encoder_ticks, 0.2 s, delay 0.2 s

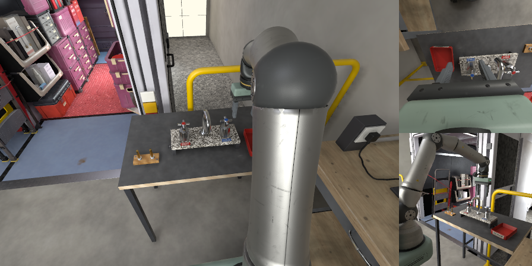R joints 0 22 -16 90 6 69 -16, 548 -110 291, -1 -1 -100, 1 100 -1, 62. Torso joints 541. Base. Head -8 44. Camera 14 138 736, 71 -11 -70, -15 -99 0
2045,2296,1863,3077,2116,2832,1860,62,541,0,0,2048,1952,2550

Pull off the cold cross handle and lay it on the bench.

2028,2322,1872,3040,2121,2841,1888,62,541,0,0,2048,1952,2550
